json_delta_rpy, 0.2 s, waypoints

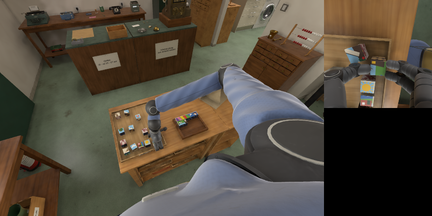R 525 -203 43, 0 0 -100, -100 10 0, 33, tips 0 -28 158, 15 28 159, -15 28 160. Base. Head -28 50. Camera 125 -43 959, 56 -30 -77, -47 -88 0

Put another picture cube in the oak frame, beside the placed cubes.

{"arm": {"position": {"x": -0.3, "y": 0.4, "z": 0.2}, "grip": 0.19, "thumb": {"thumb_x": 0.0, "thumb_y": 2.0, "thumb_z": -0.4}, "index": {"index_x": 0.0, "index_y": -1.6, "index_z": -0.2}, "middle": {"middle_x": 0.0, "middle_y": -1.8, "middle_z": -0.4}}, "head": {"pan": 0.8, "tilt": 0.0}}
